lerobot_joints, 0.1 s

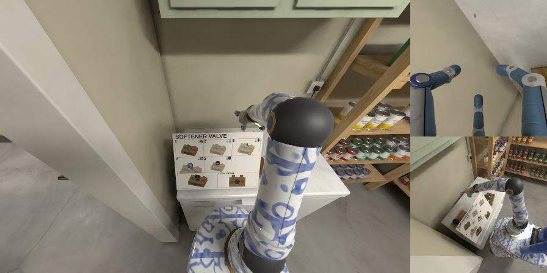R joints 7 19 -3 110 12 5 -130, 653 -95 196, 72 -11 -69, -18 92 -34, 70, tips 0 -43 146, 37 21 146, -37 21 146. Torso joints 527. Base. Camera 21 149 703, 70 -2 -71, -3 -100 0
{"j1.pos": 7.0, "j2.pos": 19.0, "j3.pos": -2.6, "j4.pos": 109.9, "j5.pos": 12.1, "j6.pos": 4.8, "j7.pos": -129.7, "grip.pos": 49, "thumb_x.pos": 0.0, "thumb_y.pos": -42.9, "thumb_z.pos": 146.4, "index_x.pos": 37.0, "index_y.pos": 21.4, "index_z.pos": 146.3, "middle_x.pos": -37.1, "middle_y.pos": 21.2, "middle_z.pos": 146.3, "t1.pos": 526.8, "forward.pos": 0.0, "left.pos": 0.0, "turn_left.pos": 0.0}

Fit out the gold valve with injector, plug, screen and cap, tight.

{"j1.pos": -1.5, "j2.pos": 20.3, "j3.pos": -7.1, "j4.pos": 107.8, "j5.pos": 11.3, "j6.pos": 8.9, "j7.pos": -124.9, "grip.pos": 49, "thumb_x.pos": 0.0, "thumb_y.pos": -43.1, "thumb_z.pos": 146.4, "index_x.pos": 37.3, "index_y.pos": 21.4, "index_z.pos": 146.4, "middle_x.pos": -37.2, "middle_y.pos": 21.3, "middle_z.pos": 146.2, "t1.pos": 526.8, "forward.pos": 0.2, "left.pos": 0.1, "turn_left.pos": 0.0}
